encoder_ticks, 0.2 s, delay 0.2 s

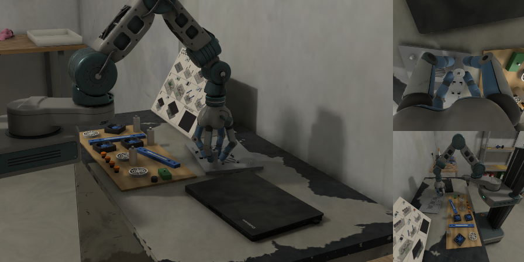R joints 33 -24 35 112 0 33 -133, 560 -146 58, -1 0 -100, -56 83 0, 34, tips 0 -27 157, 27 0 158, 0 27 158, -27 0 157. Torso joints 577. Base. Camera -310 -1392 641, 51 80 -32, 84 -54 1
2418,1777,2450,3323,2051,2423,532,34,0,-27,157,27,0,158,0,27,158,-27,0,157,577,0,0,2048

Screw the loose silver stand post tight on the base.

2397,1807,2446,3332,2051,2415,681,23,0,-21,158,21,0,158,0,20,158,-22,0,157,577,0,0,2048
